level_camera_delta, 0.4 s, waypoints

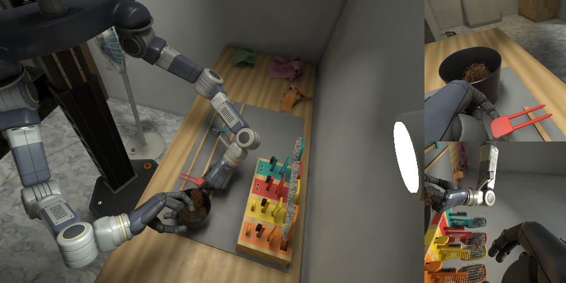R -45 598 236, 88 47 -10, 29 -35 89, 34, tips 15 22 124, 23 71 125, 6 71 125, -10 41 66, -21 39 60. L -6 784 445, -47 87 17, 36 1 93, 13, tips 15 -28 125, 15 -67 125, 6 -44 65, -10 -42 58, -21 -41 53. Base. Camera 850, 3 78 63, 100 -4 0

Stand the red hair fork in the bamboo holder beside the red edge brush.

R500500500t500500500m500500500r500500499l500500500 L515450508487499465487t501492498i501507499m500500500r500499500l501501500 B500500500
